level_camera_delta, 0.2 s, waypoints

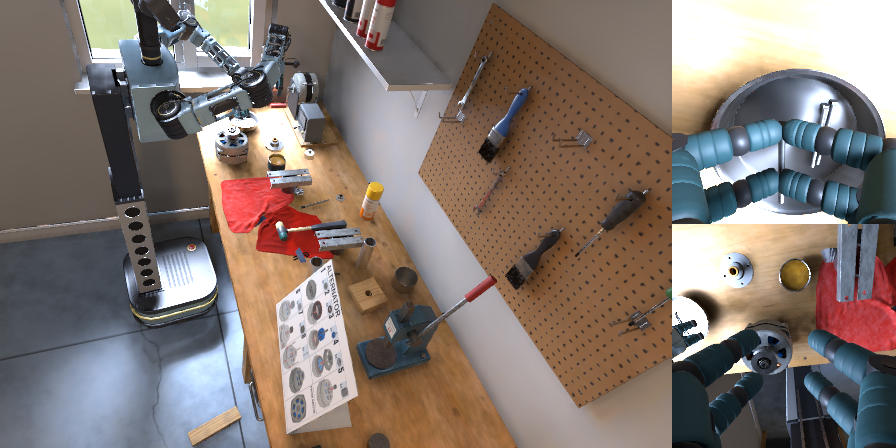R -83 894 1521, 0 100 0, 23 0 -97, 34, tips 19 -25 131, 19 25 131, -19 24 131, -19 -25 131. L -246 1226 1767, 0 100 -1, -51 1 86, 0, tips 19 6 109, 19 -9 109, -19 -9 106, -19 3 106. Base. Camera 1281, 14 72 68, 98 -19 0

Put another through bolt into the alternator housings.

R500500500500500500501t500500500i500500500m500500500r500500500 L496465488487496506500t500493494i500511492m500505497r500495496 B500500500
